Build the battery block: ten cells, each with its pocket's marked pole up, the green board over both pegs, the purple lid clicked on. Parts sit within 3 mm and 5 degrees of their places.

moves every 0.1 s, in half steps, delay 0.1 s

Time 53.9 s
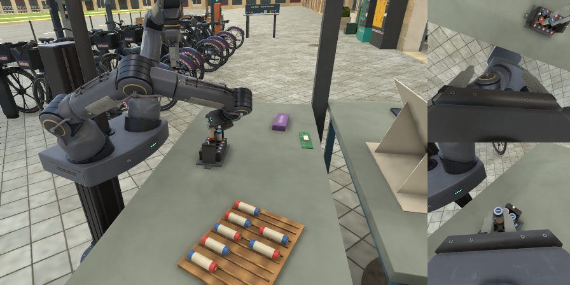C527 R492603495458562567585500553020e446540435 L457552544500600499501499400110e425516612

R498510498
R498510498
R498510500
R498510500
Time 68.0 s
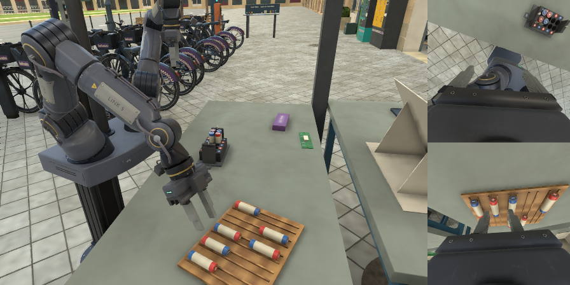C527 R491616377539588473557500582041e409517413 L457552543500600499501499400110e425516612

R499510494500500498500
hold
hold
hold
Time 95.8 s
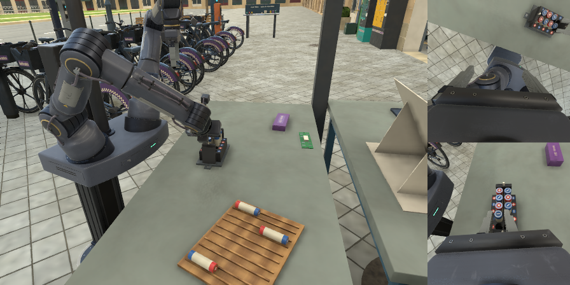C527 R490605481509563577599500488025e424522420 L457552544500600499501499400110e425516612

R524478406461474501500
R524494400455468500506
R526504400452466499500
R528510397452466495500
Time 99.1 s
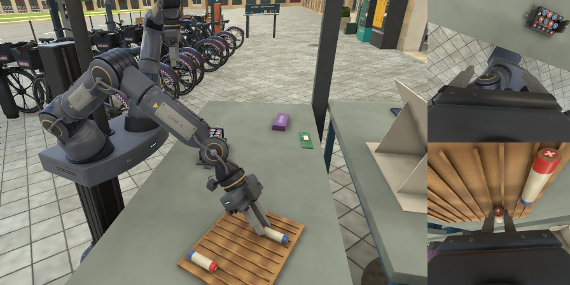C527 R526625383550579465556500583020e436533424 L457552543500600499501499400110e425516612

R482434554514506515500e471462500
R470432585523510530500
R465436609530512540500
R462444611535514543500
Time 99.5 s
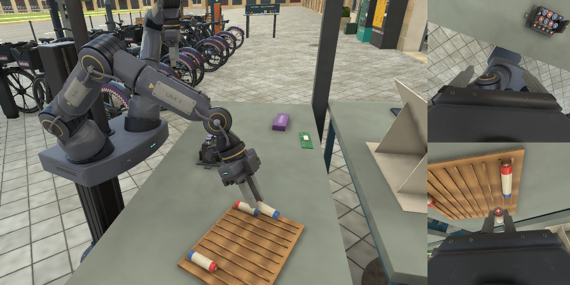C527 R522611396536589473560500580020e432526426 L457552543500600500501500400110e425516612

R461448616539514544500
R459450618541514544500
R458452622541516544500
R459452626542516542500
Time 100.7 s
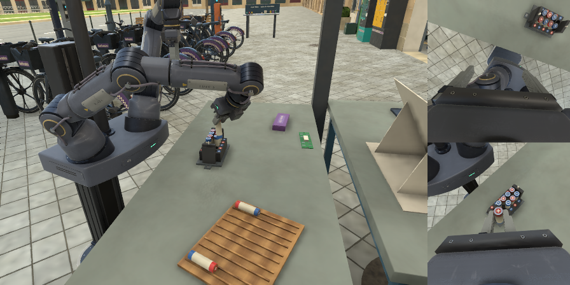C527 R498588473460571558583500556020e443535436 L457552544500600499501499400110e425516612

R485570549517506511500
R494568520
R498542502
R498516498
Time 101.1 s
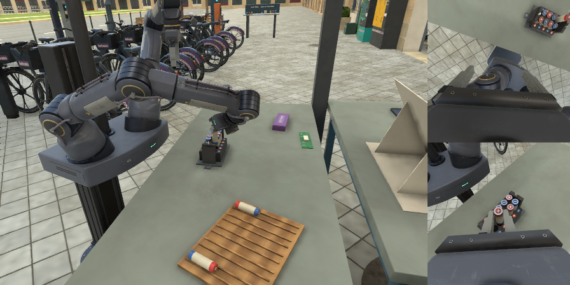C527 R496602482458562566584500554020e446541434 L457552544500600499501499400110e425516612

hold
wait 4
R496500501
R496504499
R498508498
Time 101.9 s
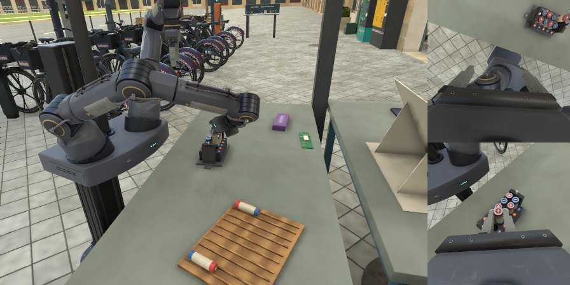C527 R496603482458562566585500553020e446542434 L457552544500600499501499400110e425516612

R498510498
R498508498
R498508498
R498508500
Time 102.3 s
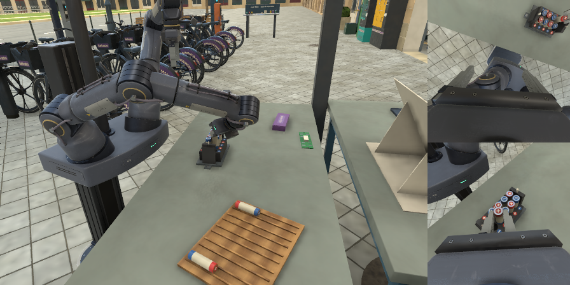C527 R496605482458562566585500553020e447543434 L457552544500600499501499400110e425516612

R498510500
R498510498
R498508498
R498508498
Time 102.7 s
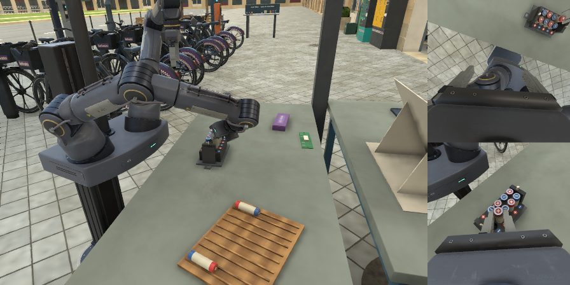C527 R496607482458562566584500553020e447544434 L457552544500600499501499400110e425516612

R496508499
R496508499
R498508498
R498510500
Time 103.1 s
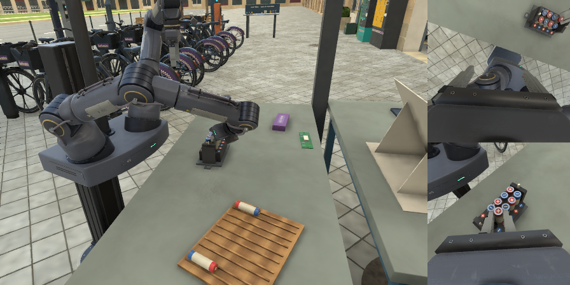C527 R496609482458562566585500553020e447545434 L457552544500600499501499400110e425516612

R498510500
R498506498500500500510
R498502498500500500505
hold
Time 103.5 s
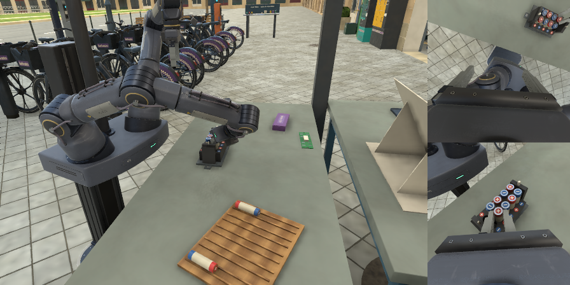C527 R496611482458562566585500553020e448546434 L457552544500600499501499400110e425516612

hold
hold
hold
hold
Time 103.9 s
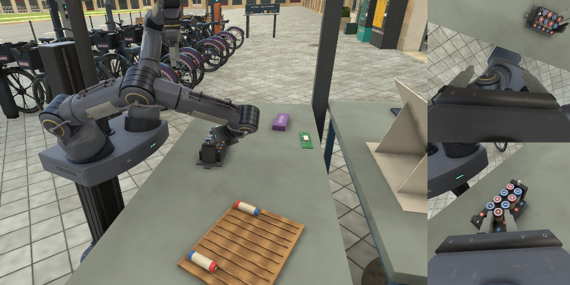C527 R496612482458562566585500553025e448546434 L457552544500600499501499400110e425516612

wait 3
R498498498
hold
hold
R497472497
R498446490498500498500
R502440465488496491500
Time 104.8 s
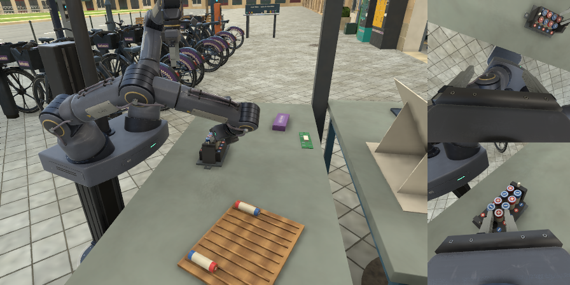C527 R496608481458562566585500553025e448545434 L457552544500600499501499400110e425516612

R507456433478490485506
R515478404468484477500
R518498389461482472510
R518510383458482469500
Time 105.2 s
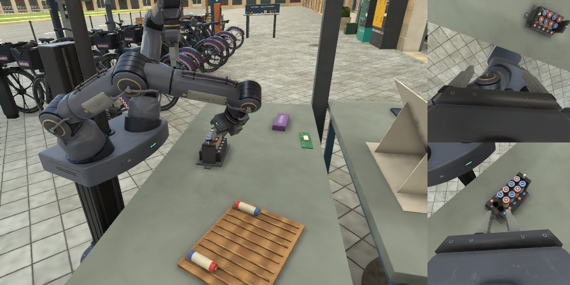C527 R499601466463578550580500560035e444538434 L457552544500600499501499400110e425516612

R520520381459482466506e478474486
R520528382461480466500
R524530380461480464500
R523532384462482461500
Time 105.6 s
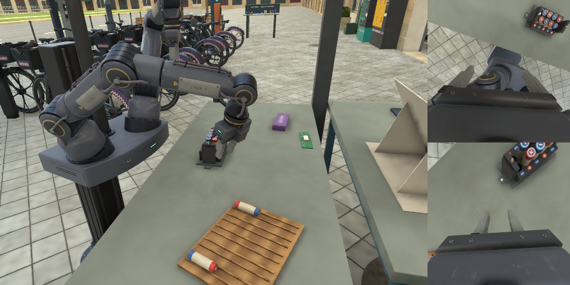C527 R504605440480596520571500571041e440532432 L457552544500600499501499400110e425517612

R524536390464482461500
R524542390466482461500
R522546400471482464500
R517548422479488472500
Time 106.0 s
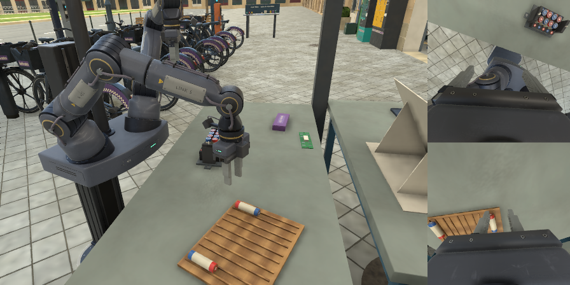C527 R509614417506600495561500579041e434526428 L457552544500600499501499400110e425516612

R509544449488494484500
R503528477
hold
R498500500500500498500
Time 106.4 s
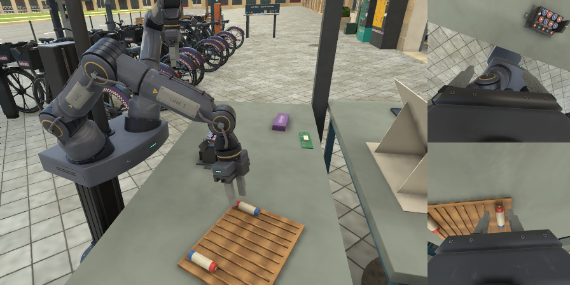C527 R512621407517598488557500582041e433528425 L457552543500600499501499400110e425516612

R498498500
hold
hold
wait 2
R498518502500500500492
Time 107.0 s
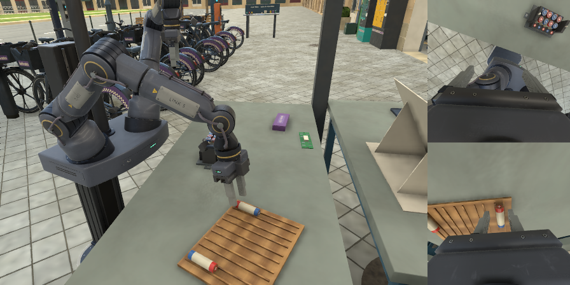C527 R512621407517598488557500582041e432528424 L457552544500600499501499400110e425516612

R499536504500498500460
R499530504
hold
R498498500
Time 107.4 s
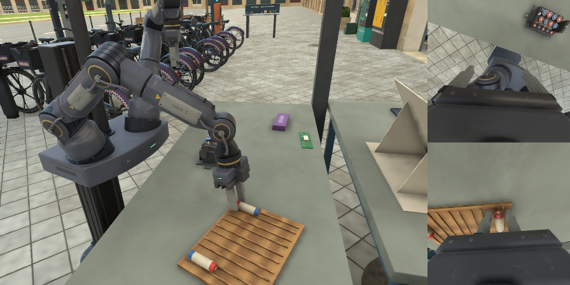C527 R512626408517598488556500583025e434530424 L457552543500600499501499400110e425516612

hold
hold
R498492500
R495466505503502503500
R491438514506506509500
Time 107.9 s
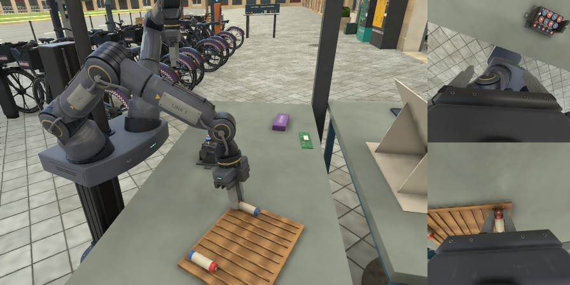C527 R512626408517598488556500583020e434530424 L457552544500600499501499400110e425517612

R483426533515514519500
R475428551526522531500
R471436562533528537500
R469442569538530539500
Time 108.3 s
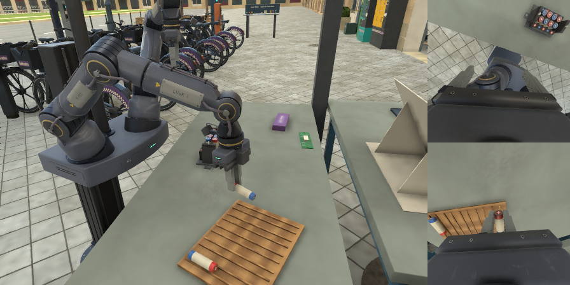C527 R509612414503600498564500577020e434528427 L457552544500600499501499400110e425516612

R468446573539530536500
R468448575540528532500
R469450579542528531500
R469452579544528529500
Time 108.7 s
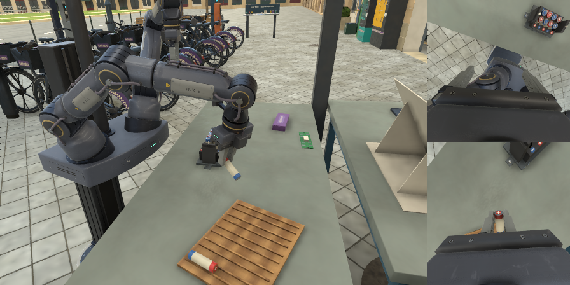C527 R503601430480594527579500561020e438533427 L457552544500600499501499400110e425516612

R469454581546530529500
R472454582547530526500
R472458582548528522500
R474460584549530517500
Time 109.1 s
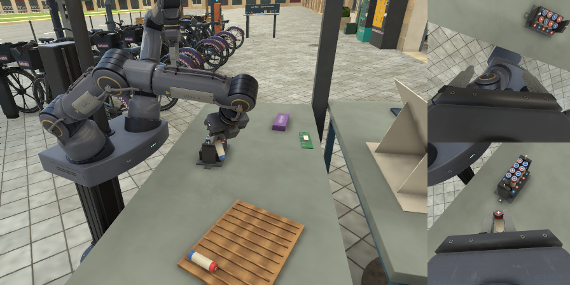C527 R497591447471575559590500543020e437534424 L457552544500600499501499400110e425517612

R474462584551530515500
R476468583551530515500e461494456
R478480581550528511500e463500457
R477492579547528508500
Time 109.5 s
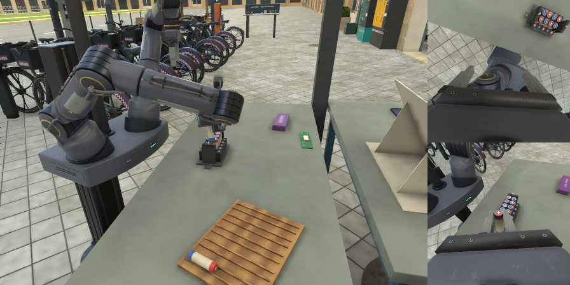C527 R492583464479545587597500524020e430532416 L457552544500600499501499400110e425516612

R481520560532520505500
R486548538519512502500
R494562518
R497560505
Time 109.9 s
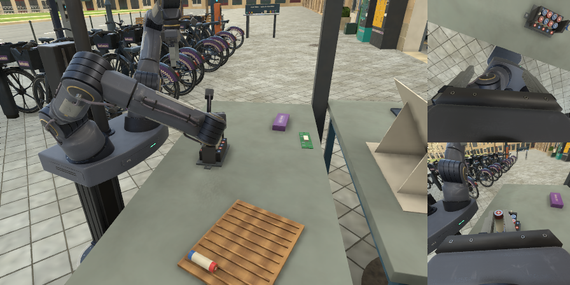C527 R488587477491522597600500510020e427535410 L457552544500600499501499400110e425516612

R498558500
R498550500
R498528500
R496510501
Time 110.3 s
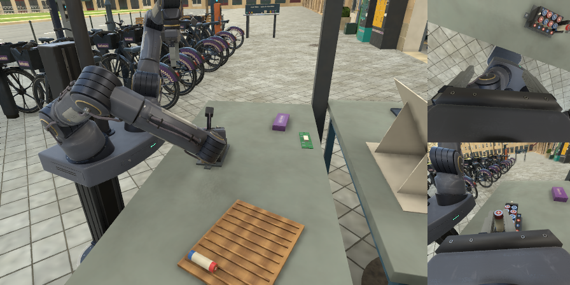C527 R488599478491521597600500509020e430542409 L457552543500600499501499400110e425516612

R498500498500500500500
hold
R498498500
hold
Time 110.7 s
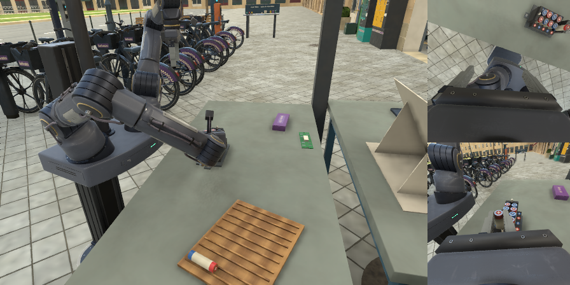C527 R488601478491521597600500509020e431542409 L457552544500600499501499400110e425516612

hold
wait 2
R498500500
R498504500
R498508502
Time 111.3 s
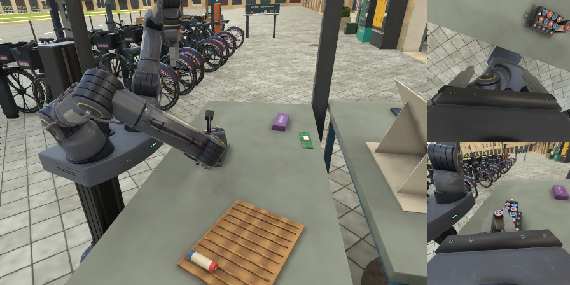C527 R488601478491521597600500509020e431542409 L457552544500600499501499400110e425516612

R498510500
R498510500
R498508500
R498508500
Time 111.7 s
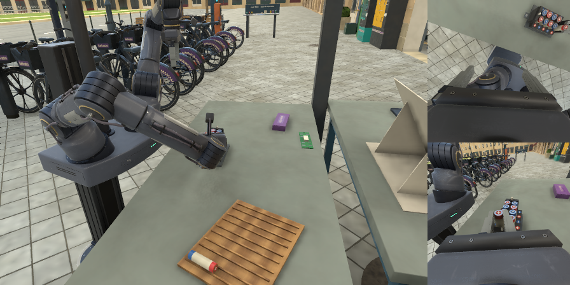C527 R488603478491521597600500509020e431544409 L457552544500600499501499400110e425516612

R498508498
R498508498
R498508500
R498508500
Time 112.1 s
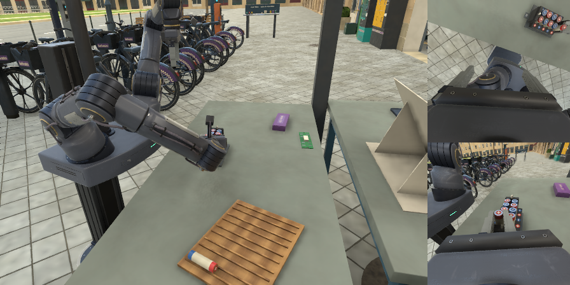C527 R488605478491521597600500509020e432545409 L457552544500600499501499400110e425516612

R498508500
R498506498500500500510
R498504498500500500505
hold
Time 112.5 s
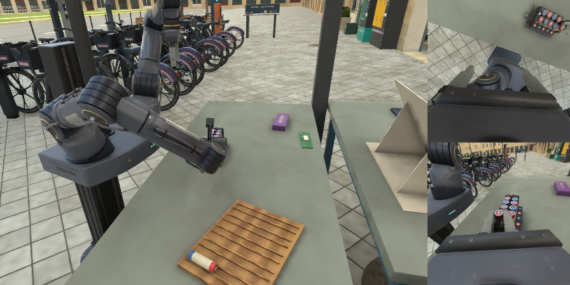C527 R488607478491521597600500509021e432546409 L457552544500600499501499400110e425516612

R498498500
hold
hold
hold
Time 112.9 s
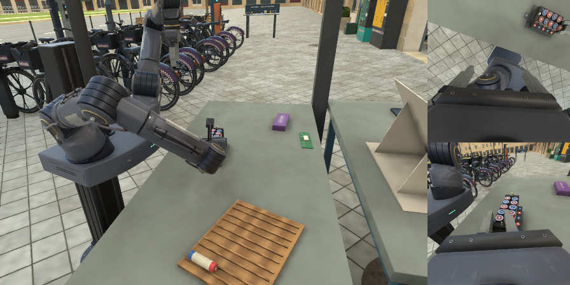C527 R488607478491521597600500509025e432547409 L457552544500600499501499400110e425516612

hold
hold
R496478482496498499500
R493458461489494498500
R489458427479486497500
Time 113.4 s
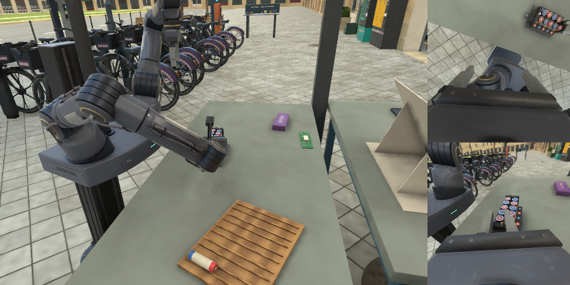C527 R488604476490523597600500510025e432545409 L457552544500600499501499400110e425516612

R484472397466478495504
R483486383457472491500
R484494378455470490506
R485502374454468486500
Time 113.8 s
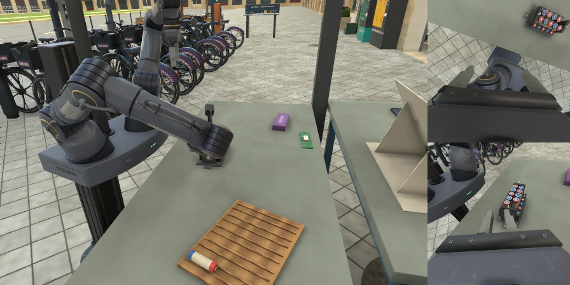C527 R485599454477547585597499526025e429537411 L457552543500600499501499400110e425516612

R485508374455468484505
R486512376457470481500
R487514372456470479503
R489516371458470477500
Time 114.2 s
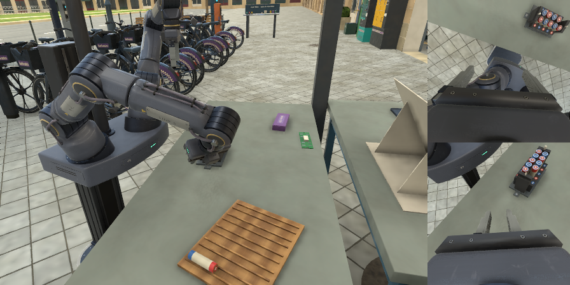C527 R483601427470574560589499546037e429535413 L457552543500600499501500400110e425516612

R491520371459468474503
R491524371461468472500
R493526372462468470500
R493530372462470468500
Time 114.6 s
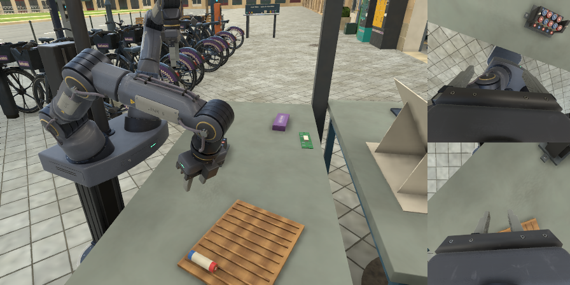C527 R482605400476592530576499565040e427532412 L457552543500600499501499400110e425516612

R496532376466470467500
R497542380470472466500
R499550389474474469500e465510463
R498552420483482479500
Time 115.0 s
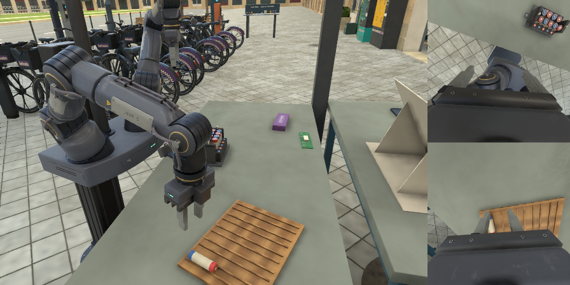C527 R482613374496600504561499579040e419530408 L457552543500600499501499400110e425516612

R497550453491492490500
R500532482
R499512496498500498500
hold
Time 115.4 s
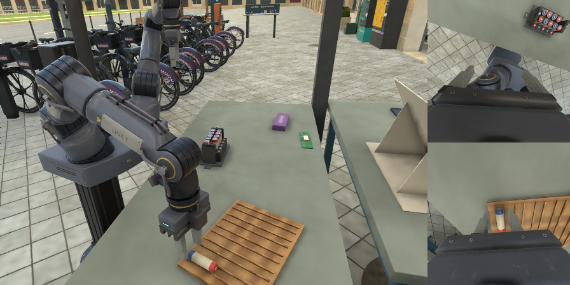C527 R482621365502600499557500582040e417534403 L457552543500600500501500400110e425516612

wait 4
R498498502
hold
R500498502
hold
hold
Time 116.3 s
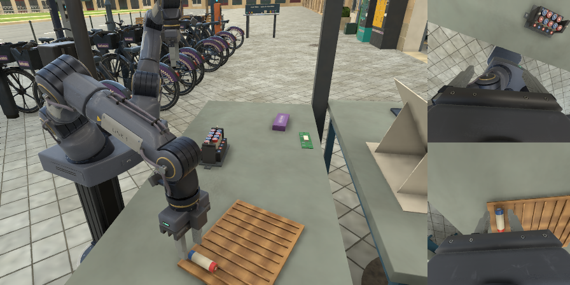C527 R482621365503600498557500582040e417534403 L457552543500600500501500400110e425516612

hold
R498520502500500500492
R498538502500498500460
R498532502
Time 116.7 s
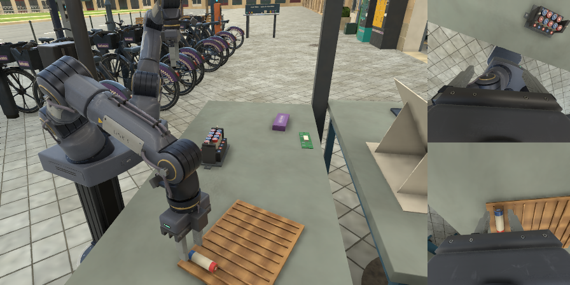C527 R482624366502600498557500582040e417534403 L457552543500600499501499400110e425516612

hold
hold
R498498500
hold
R498492502
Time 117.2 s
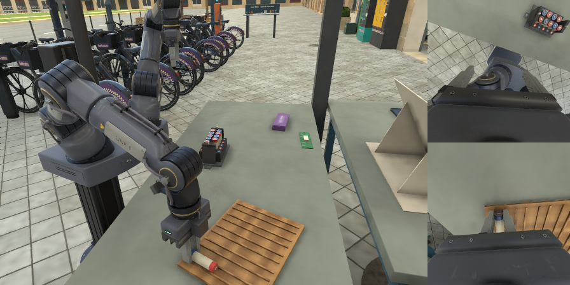C527 R482627366502600498556500583020e418536402 L457552543500600500501500400110e425516612

R498468509500504500500
R499440523503508503500
R500428553514518515500
R500430582522532526500
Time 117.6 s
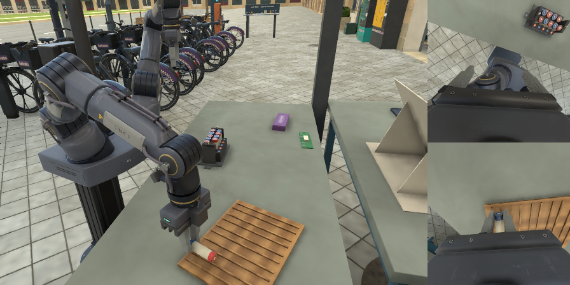C527 R482619369500600500560500580020e417533404 L457552543500600500501500400110e425516612

R501444594527538529500
R502454596531542528500
R502460596535542527500
R502462598536542524500
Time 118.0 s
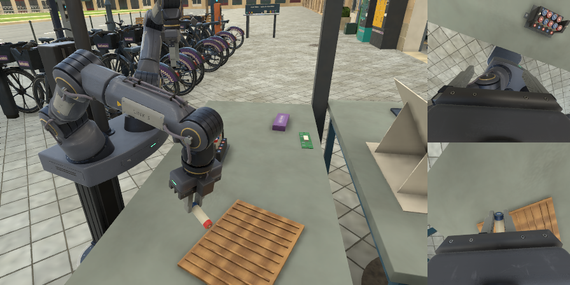C527 R482607389483596523580500560020e423532409 L457552543500600500501500400110e425516612

R504464600537542520500
R507464601539542518500
R509464601540542513500
R509466601542542511500
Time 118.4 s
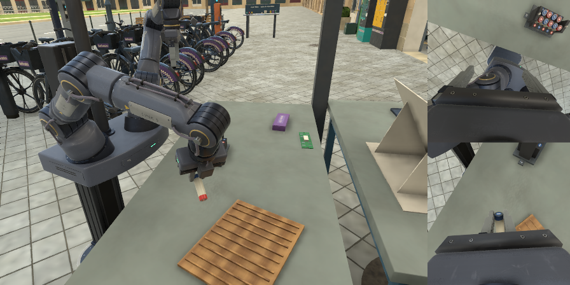C527 R484600410481583553594500533020e425533410 L457552543500600500501500400110e425516612

R511466602543544509500
R513468602544544504500
R517468601543544500500e454480480
R516470597543544498500e452482480
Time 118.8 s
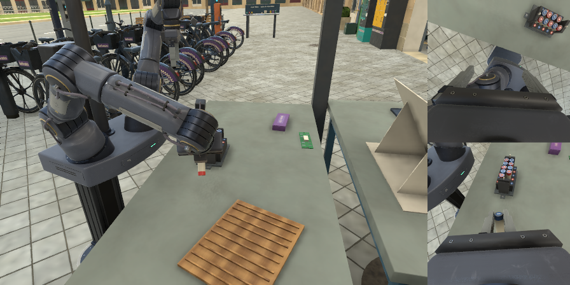C527 R486593431498562579600500502020e419529408 L457552543500600499501499400110e425516612

R516470597544544494500
R518472596543544490500
R519474592542542486500
R519476592540544485500
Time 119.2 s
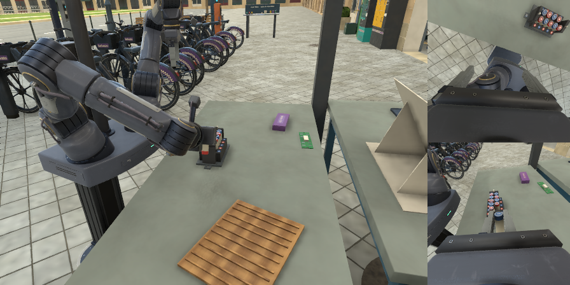C527 R490587451527534590596500472020e410525404 L457552543500600500501500400110e425516612

R519480598539544483500
R515488599533538482500
R509510582520526487500
R503530559509514494500
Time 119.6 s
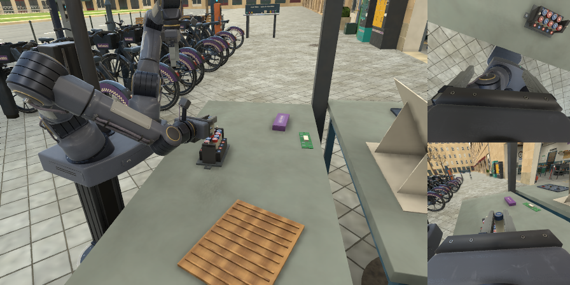C527 R494584472554506584584500446020e406530398 L457552543500600499501499400110e425516612

R500546529
R498556511
R496558501
R496552501
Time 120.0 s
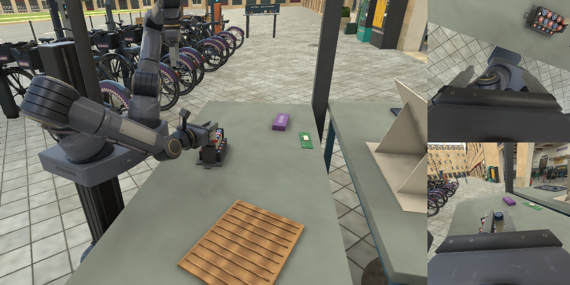C527 R495594477557504582582500443020e411542394 L457552543500600499501499400110e425516612

R498528500
R498510500
hold
hold
hold
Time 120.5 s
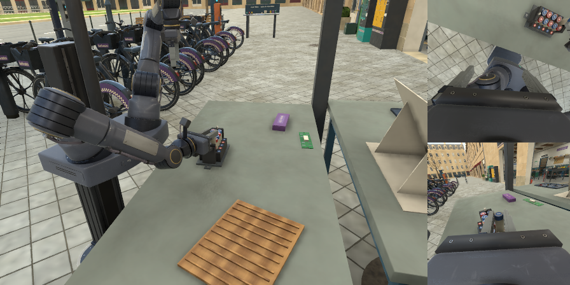C527 R495600477557504582582500443020e413548393 L457552543500600499501499400110e425516612

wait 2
R498500500
R500506498
R502508498
R500508500
R498508500
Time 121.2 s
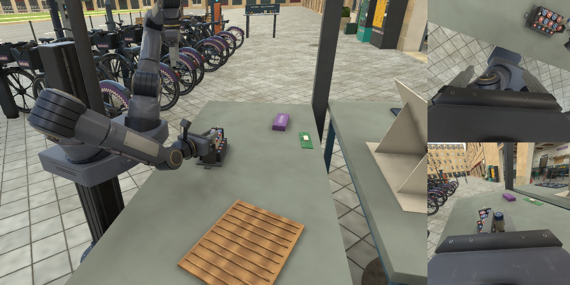C527 R495601477557504582582500443020e413548393 L457552543500600499501499400110e425516612

R498510500
R498510500
R498510500
R498508500
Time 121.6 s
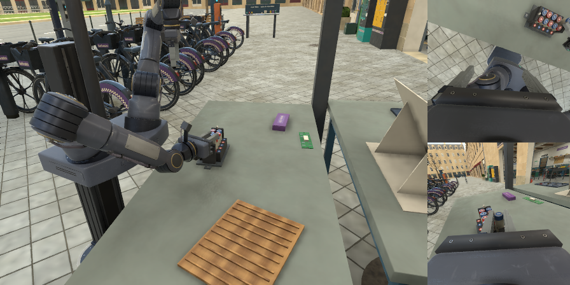C527 R495603477557504582582500443020e414550392 L457552543500600499501499400110e425516612

R498508500
R498508500
R498510500
R498508500500500500510
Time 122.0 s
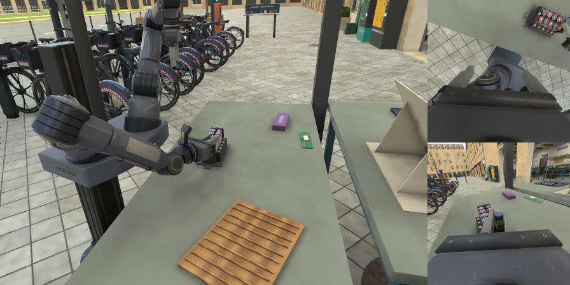C527 R495606477557504582582500443020e415552392 L457552543500600499501499400110e425516612

R498502500500500500505
hold
hold
hold
